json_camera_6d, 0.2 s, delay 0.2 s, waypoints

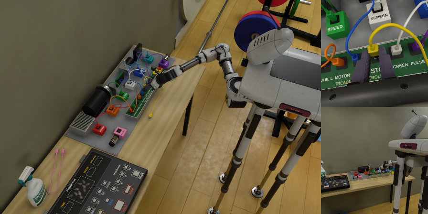R -91 -140 2089, -68 25 69, 39 -68 62, 17. Base. Camera 2415, 4 -66 -75
{"arm": {"position": [-0.091, -0.140, 2.089], "rotation": [-0.622, -0.692, -0.367, 0.388, -0.679, 0.623], "gripper": 0.017}, "base": [0.000, 0.000, 0.000]}

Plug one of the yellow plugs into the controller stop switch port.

{"arm": {"position": [-0.092, -0.130, 2.101], "rotation": [-0.622, -0.692, -0.366, 0.389, -0.679, 0.623], "gripper": 0.000}, "base": [0.000, 0.001, 0.000]}
